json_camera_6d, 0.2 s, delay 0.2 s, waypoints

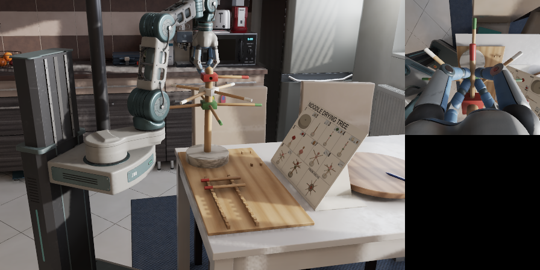R 9 -265 1666, -1 94 34, 83 20 -51, 17, tips 0 -18 157, 18 0 156, 0 18 157, -18 0 157. Base. Camera 1439, 1 -94 -34
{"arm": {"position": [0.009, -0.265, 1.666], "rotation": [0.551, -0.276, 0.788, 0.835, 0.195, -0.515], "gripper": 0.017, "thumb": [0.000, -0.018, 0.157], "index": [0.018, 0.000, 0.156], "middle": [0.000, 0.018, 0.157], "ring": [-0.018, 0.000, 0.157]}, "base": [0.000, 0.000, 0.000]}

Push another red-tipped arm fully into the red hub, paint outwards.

{"arm": {"position": [0.008, -0.265, 1.667], "rotation": [0.558, -0.277, 0.783, 0.830, 0.194, -0.523], "gripper": 0.004, "thumb": [0.000, -0.019, 0.156], "index": [0.018, 0.000, 0.156], "middle": [0.000, 0.018, 0.156], "ring": [-0.018, 0.000, 0.156]}, "base": [0.000, 0.000, 0.000]}
